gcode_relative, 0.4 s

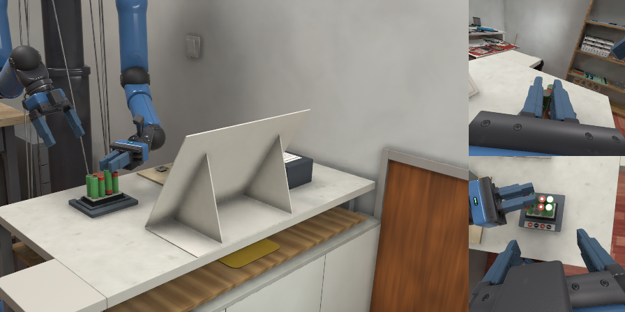R 511 -31 174, 39 37 -84, 68 -73 0, 94. L 580 70 109, 74 -67 -9, -67 -74 0, 17. Base. Camera 1901 -63 562, -90 32 -31, 33 94 4

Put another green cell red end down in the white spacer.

T2 G91 G1 X0.7 Y0.1 Z-6.7 A0.0 B0.0 C0.0 S0.0
